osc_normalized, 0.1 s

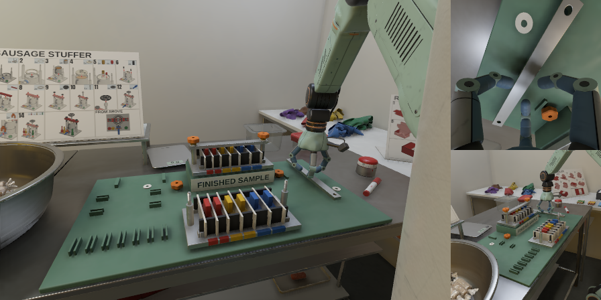R 457 -250 895, 0 0 -100, 11 99 0, 43, tips 0 -30 133, 25 14 132, -26 15 133. Base. Camera -62 267 1225, 86 -36 -35, -38 -92 2

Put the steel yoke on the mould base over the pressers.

[0.000, 0.000, -0.010, -0.005, -0.009, 0.014, 0.39, 0.000, 0.000, 0.000, 0.000, 0.000, 0.000, 0.000, 0.000, 0.000, 0.000, 0.000, 0.000]
